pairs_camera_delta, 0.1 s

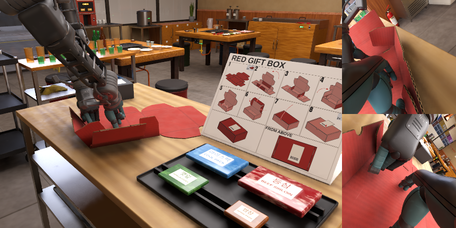R -188 53 1033, 23 87 43, -24 -38 89, 96, tips 15 -14 122, 24 106 124, 6 107 125, -10 41 66. L -308 45 1066, -6 87 50, -54 -44 71, 28, tips 14 -17 106, 16 -77 107, 6 -44 74, -10 -40 66. Base. Camera 1262, -1 -93 -37

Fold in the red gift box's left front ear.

R: position x=+0 y=+13 z=+3 rotation rx=-0.7 ry=+0.1 rz=-0.5 grip=-6 thumb thumb_x=+2 thumb_y=+7 thumb_z=+1 index index_x=+1 index_y=-15 index_z=+4 middle middle_x=+0 middle_y=+0 middle_z=+0 ring ring_x=+0 ring_y=+0 ring_z=+0 | L: position x=-1 y=-25 z=+6 rotation rx=-4.2 ry=+3.3 rz=-1.1 grip=+1 thumb thumb_x=+3 thumb_y=+0 thumb_z=+0 middle middle_x=+0 middle_y=+0 middle_z=+0 ring ring_x=+0 ring_y=+0 ring_z=-1 | base forward=+0 left=+0 turn_left=+0.0
